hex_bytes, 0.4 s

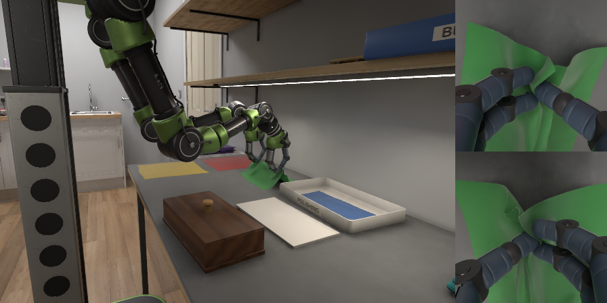R 200 282 1056, 10 99 4, -91 11 -40, 0, tips 0 -3 144, 12 9 144, -12 8 147. L 131 282 1215, 10 99 4, 91 -11 39, 0, tips 0 12 143, 12 -6 147, -12 0 143. Base. Camera 1147, 0 20 98, 100 -1 0

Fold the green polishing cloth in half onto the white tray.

8027DE6759C67F97FCFFF8008008008008008008008008007F983266E63B7FB802FFF800800800800800800800800800800800800
